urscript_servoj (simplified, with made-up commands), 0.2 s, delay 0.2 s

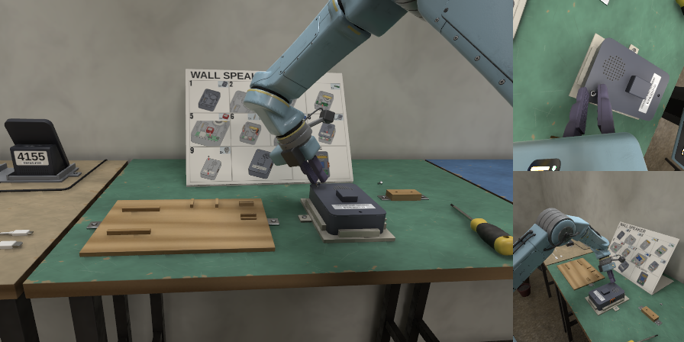R joints 12 51 23 81 -80 90 -111, 638 -91 870, -14 -56 -82, -87 -33 37, 15. Torso joints 458. Base. Camera 79 264 1091, 89 -34 -31, -35 -94 3
servoj([0.2054, 0.8966, 0.4066, 1.4101, -1.3915, 1.5628, -1.9400])
rq_move(203)
set_torso([0.458])
set_base([0.000, 0.000, 0.0000])

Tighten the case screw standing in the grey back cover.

servoj([0.5063, 0.8925, 0.7107, 1.4695, -1.1942, 1.3373, -2.5094])
rq_move(202)
set_base([0.000, 0.000, -0.0003])
